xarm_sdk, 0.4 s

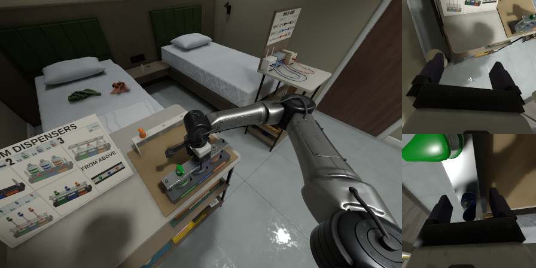R 435 -297 137, 0 0 -100, 98 -19 0, 76. L 336 398 327, 61 -48 -63, -57 -82 7, 94. Base. Head -49 47. Camera 212 -60 624, 44 -51 -74, -76 -66 0
right.set_servo_cartesian([434.8, -296.6, 136.7, 179.9, -0.1, 79.1])
right.set_gripper_position(691)
left.set_servo_cartesian([335.6, 398.4, 327.2, 173.6, -50.5, -29.7])
left.set_gripper_position(850)
base.move(0.0, 0.0, 0.0)
head.move(-49.1, 47.3)

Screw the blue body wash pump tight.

right.set_servo_cartesian([434.7, -296.4, 136.7, 180.0, -0.3, 133.4])
left.set_servo_cartesian([335.4, 398.4, 327.1, 173.7, -50.5, -29.7])
base.move(-0.1, -0.3, 0.0)
